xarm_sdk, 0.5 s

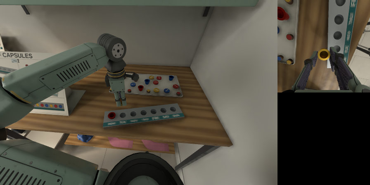R 548 126 885, 1 0 -100, -97 -24 -1, 34. Base. Head 6 45. Camera 237 9 1247, 71 8 -70, 11 -99 0
arm.set_servo_cartesian([548.2, 126.4, 884.8, -179.3, 0.0, -76.2])
arm.set_gripper_position(244)
base.move(0.0, 0.0, 0.0)
head.move(6.0, 44.5)

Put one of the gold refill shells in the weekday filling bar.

arm.set_servo_cartesian([499.7, 115.9, 877.6, -179.9, -0.2, -76.2])
arm.set_gripper_position(1)
